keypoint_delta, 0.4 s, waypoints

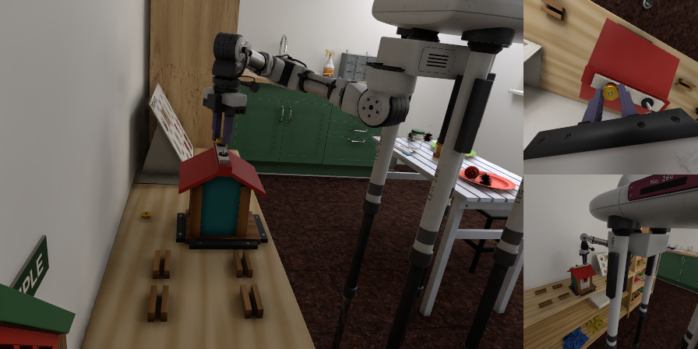R -73 283 993, -1 100 -1, 74 0 -68, 27. Base. Camera 528, 4 35 94, 99 -11 0

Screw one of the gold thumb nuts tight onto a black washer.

R500500500531500488469500512 B500500500
